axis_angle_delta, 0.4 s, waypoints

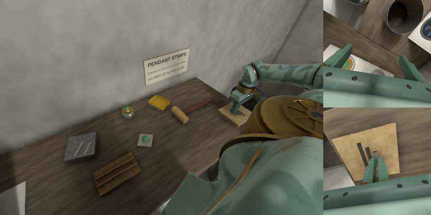R 183 -674 40, 0 0 -100, 28 96 0, 7. L 314 380 203, 1 0 -100, -5 100 0, 110. Base. Head -50 44. Camera 136 -63 534, 47 -55 -69, -76 -65 0

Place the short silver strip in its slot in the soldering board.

right position: 0.0 -0.1 -0.7; rotation: -0.54 -0.67 0.51 0.7; gripper: 0.0
left position: 0.0 0.0 0.0; rotation: -0.08 0.74 -0.67 0.5
base: 0.0 0.0 0.0
